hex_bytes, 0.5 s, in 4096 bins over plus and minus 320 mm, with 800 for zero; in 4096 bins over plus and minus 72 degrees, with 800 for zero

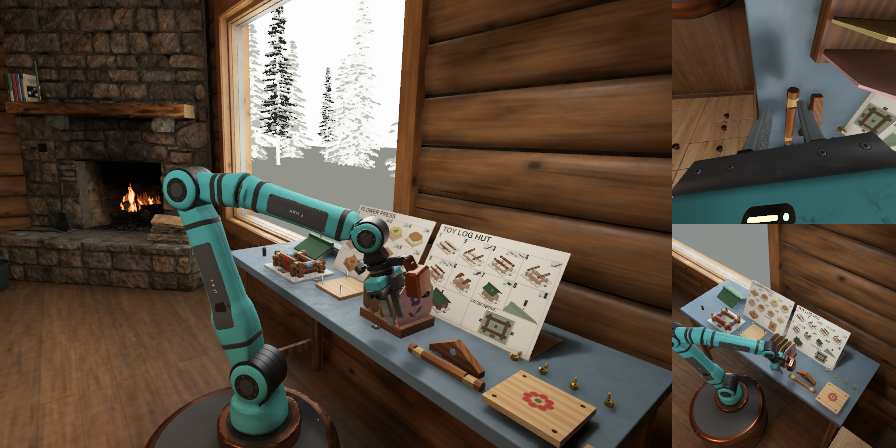R 165 441 917, 32 94 -10, 60 -12 79, 36. Base. Camera 540, 1 21 98, 100 -3 0

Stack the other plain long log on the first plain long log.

63382793E8557DE905AC8800800800
